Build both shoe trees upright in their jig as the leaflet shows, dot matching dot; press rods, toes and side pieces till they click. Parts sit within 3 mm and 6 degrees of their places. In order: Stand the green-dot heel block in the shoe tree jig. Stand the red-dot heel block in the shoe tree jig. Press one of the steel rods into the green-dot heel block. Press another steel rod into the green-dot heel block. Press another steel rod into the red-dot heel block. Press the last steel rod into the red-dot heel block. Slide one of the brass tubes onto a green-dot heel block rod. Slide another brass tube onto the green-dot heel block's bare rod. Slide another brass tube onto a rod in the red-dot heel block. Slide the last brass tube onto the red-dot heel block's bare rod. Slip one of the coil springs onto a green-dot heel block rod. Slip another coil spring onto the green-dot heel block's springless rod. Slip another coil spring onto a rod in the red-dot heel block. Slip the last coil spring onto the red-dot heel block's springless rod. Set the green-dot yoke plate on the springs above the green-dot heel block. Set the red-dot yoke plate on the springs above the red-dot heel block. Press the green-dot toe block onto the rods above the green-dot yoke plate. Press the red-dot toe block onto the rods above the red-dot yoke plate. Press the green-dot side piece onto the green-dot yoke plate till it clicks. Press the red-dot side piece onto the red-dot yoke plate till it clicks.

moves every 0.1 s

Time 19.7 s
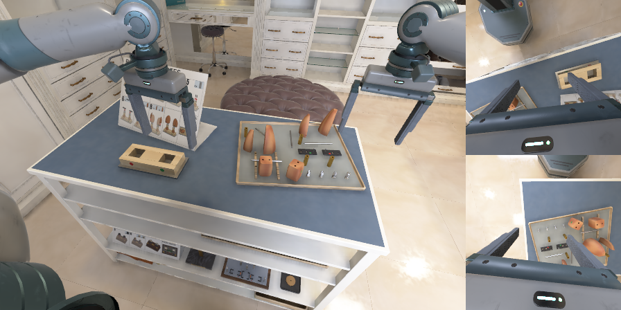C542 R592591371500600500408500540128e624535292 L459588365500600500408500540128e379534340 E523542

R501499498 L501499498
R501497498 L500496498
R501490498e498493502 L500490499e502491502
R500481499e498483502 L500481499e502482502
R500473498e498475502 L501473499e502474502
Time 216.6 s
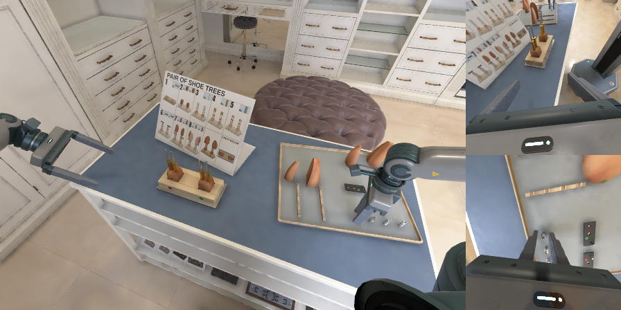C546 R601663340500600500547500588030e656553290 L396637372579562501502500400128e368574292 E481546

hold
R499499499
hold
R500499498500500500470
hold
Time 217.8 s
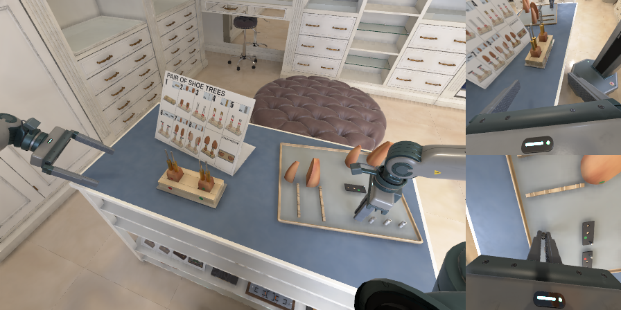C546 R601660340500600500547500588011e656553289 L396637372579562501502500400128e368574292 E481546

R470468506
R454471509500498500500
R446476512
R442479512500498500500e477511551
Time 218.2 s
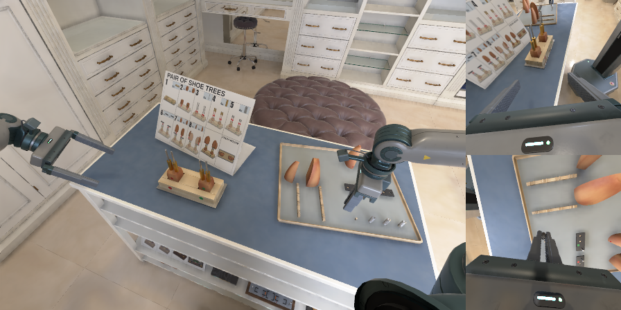C546 R587650343500600500546500589011e653555297 L396637373579562501502500400128e369574293 E481546

R440480512
R440479512501498500500
R440480511
R440480511500498500500
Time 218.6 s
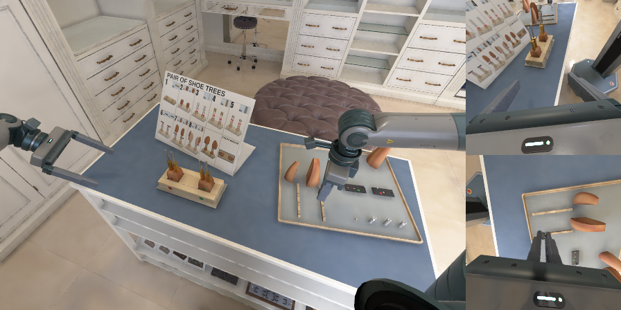C546 R566643348500600500544499590011e643558316 L396637372579562501502500400128e369574292 E481546

R440480511
R440480511500498500500e453500551
R441481512e450498548
R441480512500498501500e448496544
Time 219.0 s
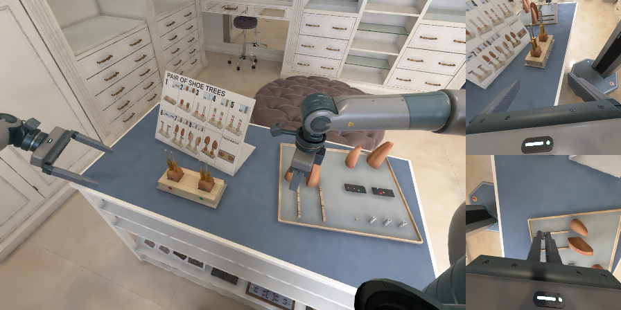C546 R544636353501600500542499591011e626558334 L396637372579562501502500400128e369574292 E481546

R441480511500498501500e447497540
R440480511e443495538
R440481512501498501500
R441481512
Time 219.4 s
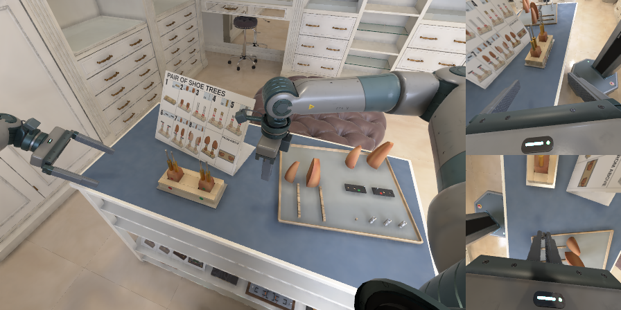C546 R523629357500600500540500592011e607556348 L396637372579562501502500400128e368574292 E481546

R441480512500498500500
R441480511500498500500
R441480511
R442481511501498501500
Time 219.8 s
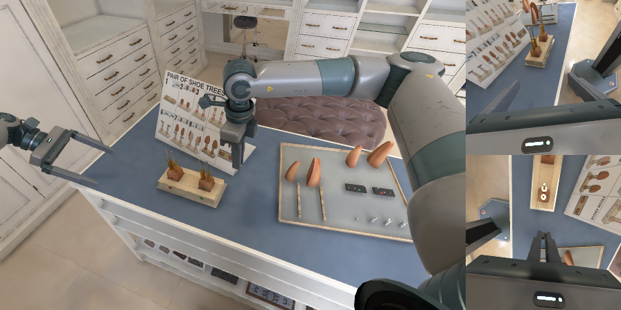C546 R502622362500600500538500593011e586553357 L397636372579562501502500400128e368574291 E481546

R445483511
R453487509
R464491507e462494506
R476498504501499500500e473497503
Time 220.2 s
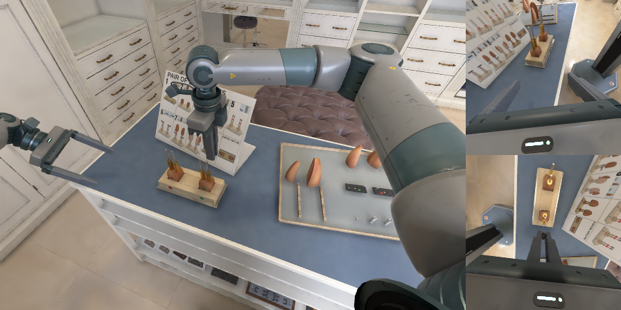C546 R484618366500600500537500593011e569551361 L397637372579562501502500400128e369574291 E481546

R485503503
R493505501
R498503500500500501500
hold
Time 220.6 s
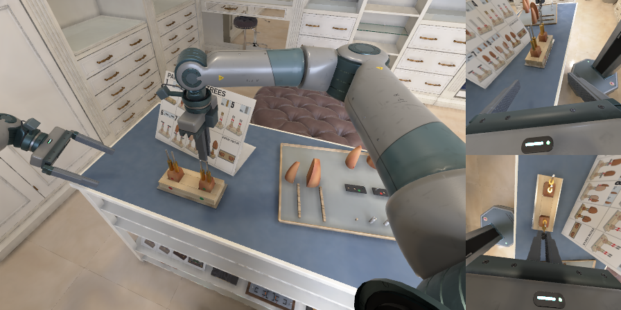C546 R480619367500600500536499593011e565552362 L397637372579562501502500400128e369574292 E481546

hold
hold
hold
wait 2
R502499500
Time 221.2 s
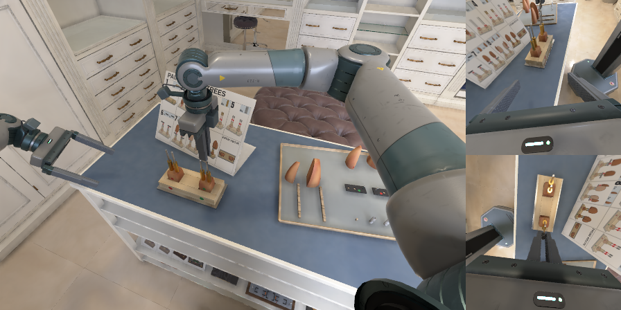C546 R480619367500600500536500593011e565552362 L397637372579562501502500400128e369574292 E481546

hold
R502499499
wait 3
R501500500
R502502500500500499500
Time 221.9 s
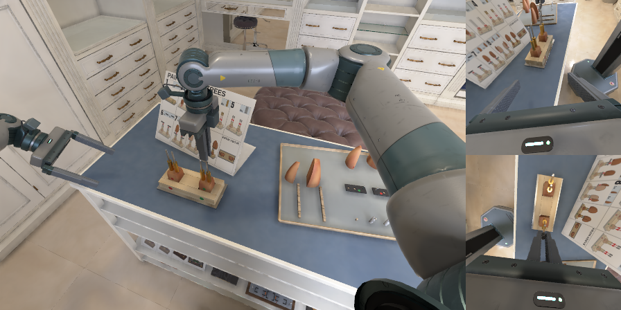C546 R480620367500600500536500593011e565552362 L397637372579562501502500400128e369574292 E481546

R502503500
R501504500
R501504500
R501504499
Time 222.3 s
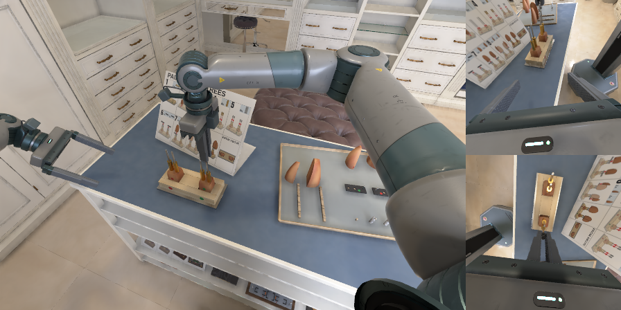C546 R480621367501600500536500593011e565553362 L397637372579562501502500400128e369574292 E481546

R501504499
R501504499
R501503499
hold
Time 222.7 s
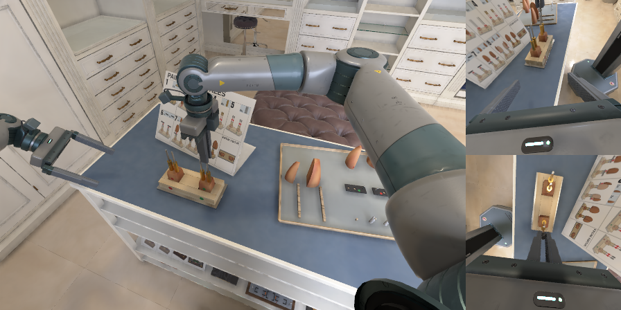C546 R480623367501600500536499593011e565554362 L397637372579562501502500400128e369574292 E481546

hold
hold
R501508499
R501516499
R501523499
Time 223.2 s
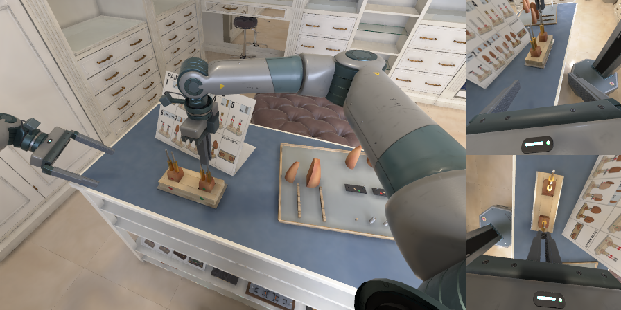C546 R480626367501600500536500593011e565555362 L397637372579562501502500400128e369574292 E481546

R501524500
R501521499
R501517499
R501509499
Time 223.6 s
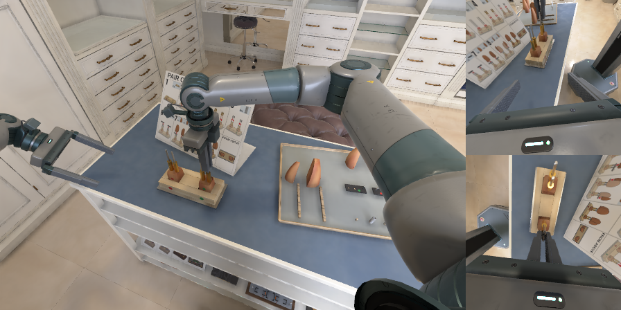C546 R480634367501600500536500593011e565560361 L397637372579562501502500400128e369574292 E481546

R501504499500500500512
hold
hold
hold
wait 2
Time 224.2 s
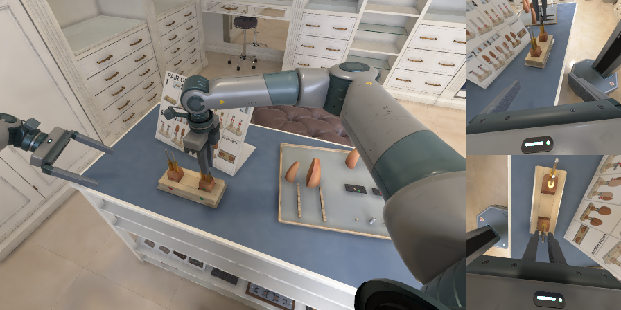C546 R480635368501600500536500593023e564561361 L397637372579562501502500400128e369574292 E481546

R502489498
R505480498
R517471496
R532471492500501500500
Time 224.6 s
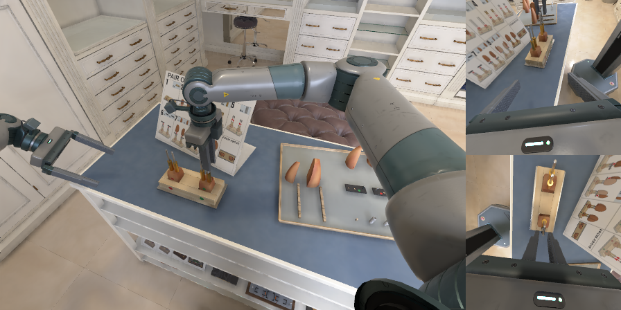C546 R484628367501600500536499593023e567558361 L397637372579562501502500400128e369574291 E481546

R546481489
R556495487499502500500
R560506486e557502486
R561510486499502500500e557503483 Le506502505
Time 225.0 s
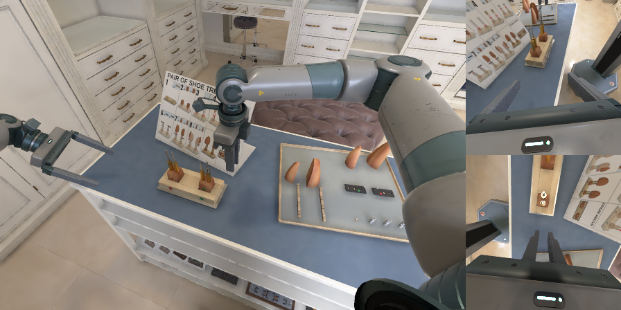C546 R500626363500600500538500593023e585556358 L397637372579562501502500400128e369575292 E481546

R560511485e556503480
R560512485500501500507
R560510486500501500500
R560511486500502499500
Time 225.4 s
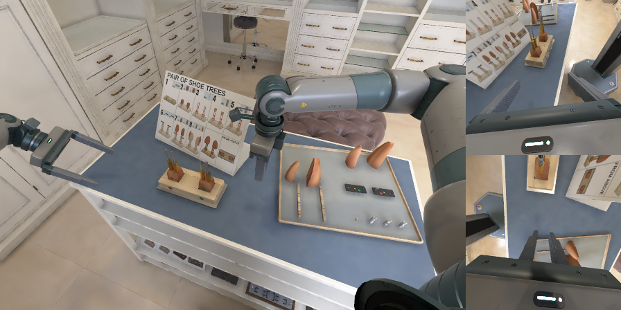C546 R524630357500600500539500592030e606557349 L397637372579562501502500400128e369574292 E481546

R560511485
R560511485499502499500
R560511485499502500500
R560511486
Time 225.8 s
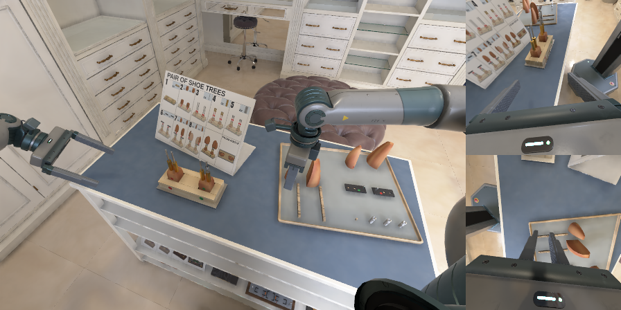C546 R546635352500600500541500591030e626558335 L396637372579562501502500400128e368574292 E481546

R559511486500501500500
R559511486500501499500
R559511485500502499500
R559511486
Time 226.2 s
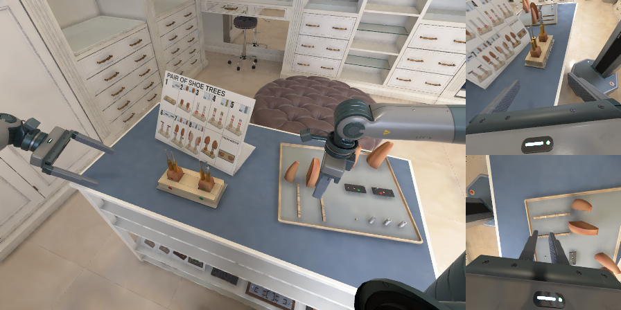C546 R567639348500600500543500590030e642557317 L396637372579562501502500400128e368574292 E481546

R559511485500502500500
R559510486
R560510486500502500500
R559510486
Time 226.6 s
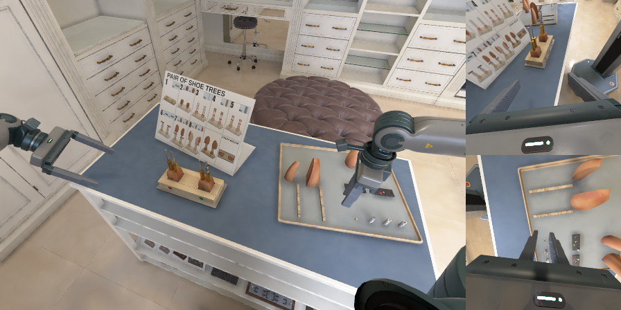C546 R589643343500600500545500589030e654554296 L396637372579562501502500400128e368574292 E481546

R558511486e517490452 Le505501504
R554511487501502499500e513492456
R545509489
R535508490
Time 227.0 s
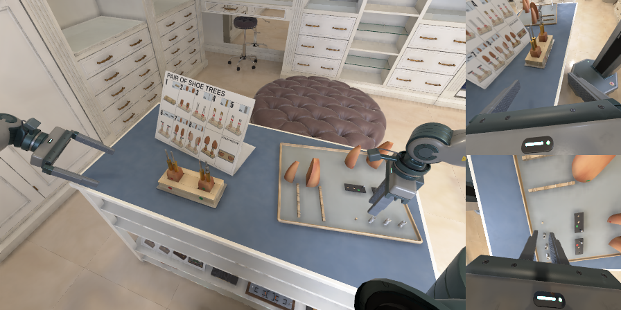C546 R607647339500600500546500589030e659550279 L396637373579562501502500400128e368575293 E481546

R523507493
R515507495
R508505497500500500500
hold
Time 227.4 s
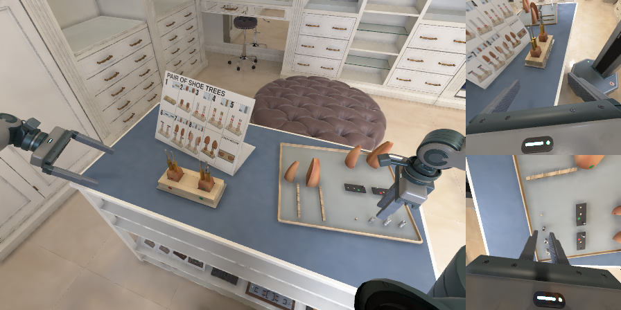C546 R613650337500600500546500589030e660549275 L396637373579562501502500400128e369575293 E481546

R500500499
hold
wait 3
R498498499
hold
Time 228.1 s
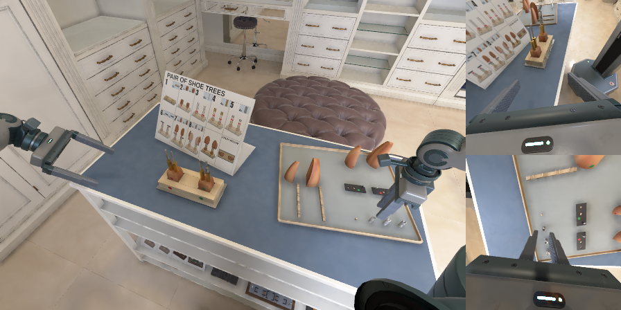C546 R613650337500600500547500589030e660549275 L396637373579562501502500400128e369575293 E481546

hold
hold
R499506499
R498515500
R498524500
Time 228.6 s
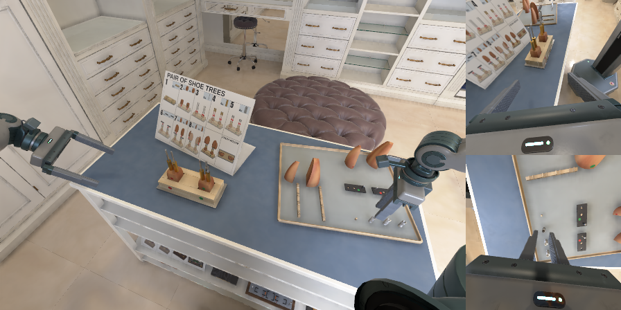C546 R612652338500600500547500588030e660549276 L396637373579562501502500400128e369575293 E481546

R499528500
R499526499
R499520499
R499510498
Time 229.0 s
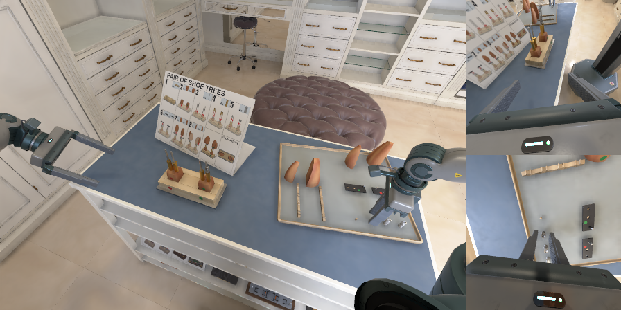C546 R612662338500600500547500588030e659551281 L396637372579562501502500400128e369574292 E481546

hold
hold
hold
R499499499500501500470
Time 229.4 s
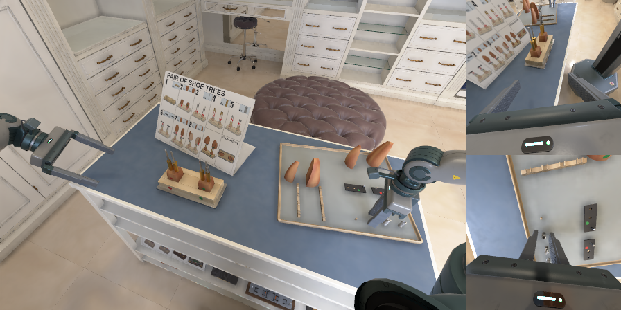C546 R612663338500600500547500589030e659551282 L396637373579562501502500400128e368574293 E481546

hold
R500499499500500500500
hold
hold
hold
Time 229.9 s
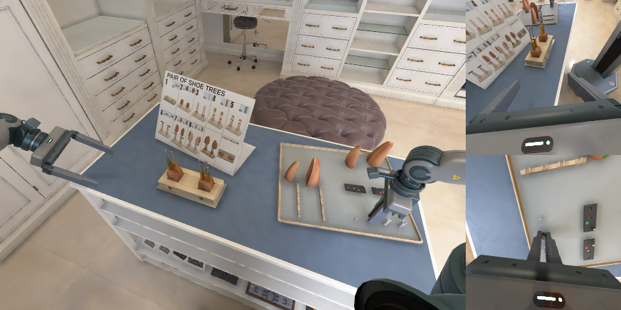C546 R612663338500600500547500588011e659551282 L396637372579562501502500400128e369574293 E481546

R499489499
R497479499
R485470502
R470468505
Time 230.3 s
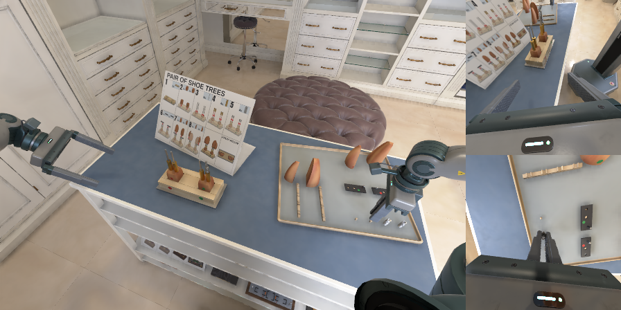C546 R611657338500600500547500588011e659550280 L396637372579562501502500400128e368575292 E481546

R456471509500499500500
R447476511
R442479512499498500500
R441480512
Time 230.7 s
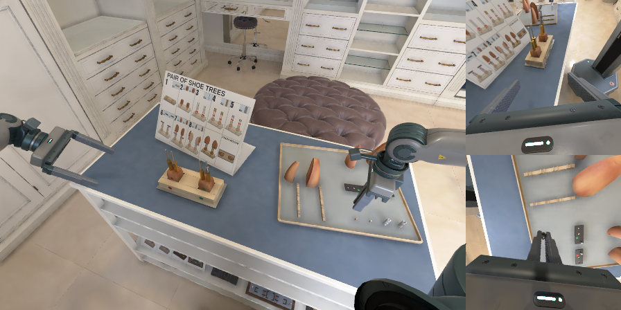C546 R593648342500600500546500589011e656553291 L396637373579562501502500400128e369575293 E481546

R441480511500498500500
R441481511e472509555
R441481511e468505556
R440481512500498500500e464503557
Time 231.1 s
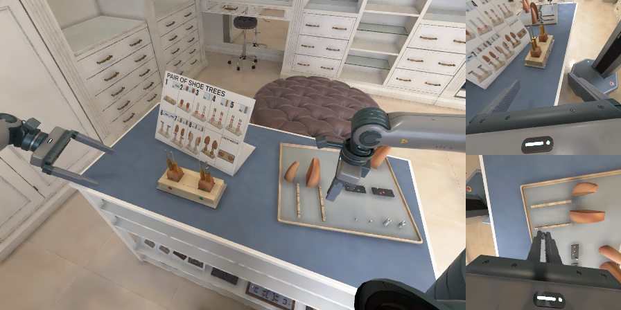C546 R572642347500600500544500590011e647556310 L396637372579562501502500400128e368575292 E481546

R441481512e461503555
R441481512500498500500e456501554
R441480511
R441480511500498501500
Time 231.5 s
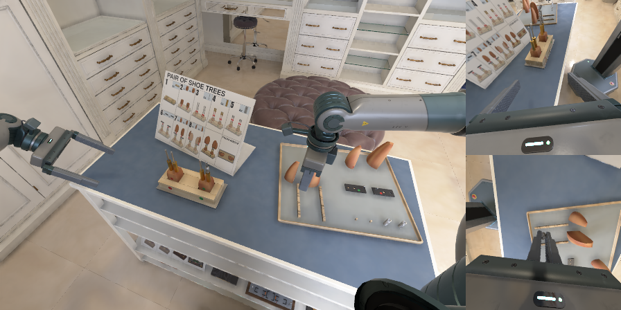C546 R551635352501600500542500591011e632557329 L396637372579562501502500400128e369574292 E481546

R441480511
R441481511
R441481512501499500500
R441481512501498500500e442491536
